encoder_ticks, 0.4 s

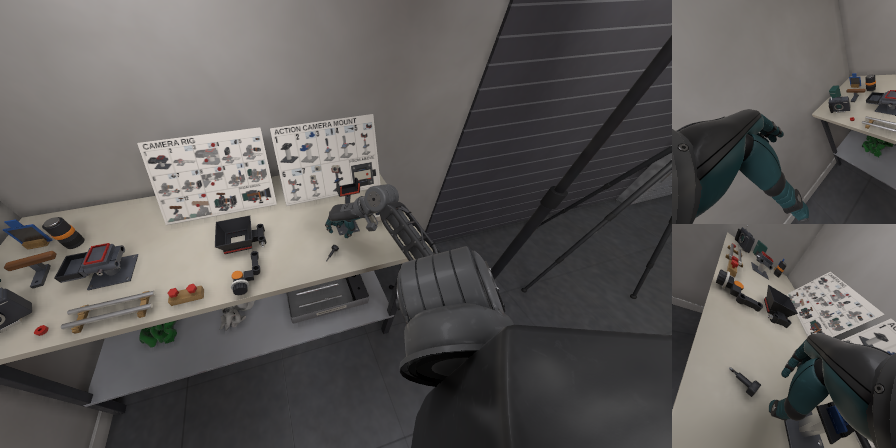R joints -31 14 70 112 60 -74 -40, 198 -665 919, 8 -9 -99, 97 -24 10, 25, tips 16 19 124, 15 73 125, 6 44 74, -10 40 66. L joints 79 24 -47 93 47 -94 48, 632 81 1276, 13 -15 -98, -99 5 -14, 96, tips 15 12 123, 21 -106 124, 4 -106 125, -13 -107 122. Torso joints 406. Base. Head -86 46. Camera 166 -80 1571, 5 -69 -72, -100 -7 0
1694,2205,2848,3327,2727,1212,1596,25,16,19,124,15,73,125,6,44,74,-10,40,66,2942,2326,1511,3110,2579,983,2594,96,15,12,123,21,-106,124,4,-106,125,-13,-107,122,406,0,0,2048,1070,2573

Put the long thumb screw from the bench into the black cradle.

1736,2271,2835,3206,2789,1117,1714,26,15,18,125,15,75,126,5,44,74,-10,40,66,2942,2326,1511,3110,2579,983,2594,96,15,12,123,21,-106,124,4,-106,125,-13,-107,122,406,0,0,2048,1072,2574
